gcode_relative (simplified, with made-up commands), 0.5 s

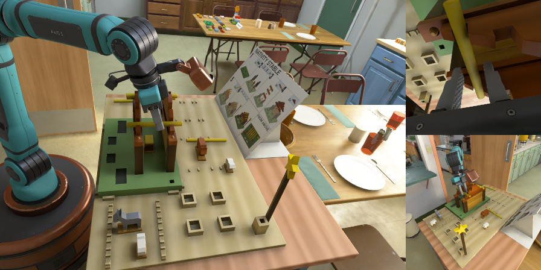R 649 -218 1113, 26 8 -96, -27 96 0, 30. Base. Camera 735 -804 1530, 5 80 -60, 99 4 14

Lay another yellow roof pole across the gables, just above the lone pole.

G91 G1 X-8.1 Y0.6 Z26.1
